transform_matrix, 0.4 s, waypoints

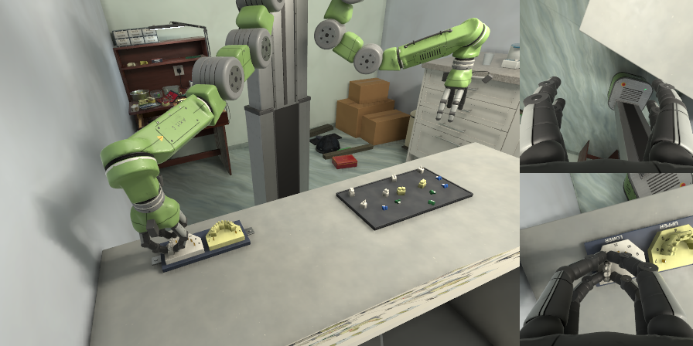R 299 -654 49, -25 14 -96, 45 89 1, 0, tips 18 -6 146, 18 7 146, -18 12 147, -18 -12 147. L 399 379 122, 0 0 -100, 23 -97 0, 126, tips 18 74 147, 18 -74 147, -18 -74 147, -18 74 147. Base. Camera 843 -742 504, -73 47 -50, 57 81 -7
right matrix: -0.858 0.450 -0.249 0.299 0.429 0.893 0.135 -0.654 0.283 0.009 -0.959 0.049; gripper: 0.000; thumb: 0.018 -0.006 0.146; index: 0.018 0.007 0.146; middle: -0.018 0.012 0.147; ring: -0.018 -0.012 0.147
left matrix: 0.974 0.229 -0.001 0.399 0.229 -0.973 0.003 0.379 0.000 -0.003 -1.000 0.122; gripper: 0.126; thumb: 0.018 0.074 0.147; index: 0.018 -0.074 0.147; middle: -0.018 -0.074 0.147; ring: -0.018 0.074 0.147
base: 0.000 0.000 0.000

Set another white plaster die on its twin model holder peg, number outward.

right matrix: -0.857 0.450 -0.249 0.299 0.430 0.893 0.135 -0.654 0.283 0.009 -0.959 0.049; gripper: 0.009; thumb: 0.018 -0.015 0.147; index: 0.018 0.015 0.147; middle: -0.018 0.015 0.146; ring: -0.018 -0.015 0.146
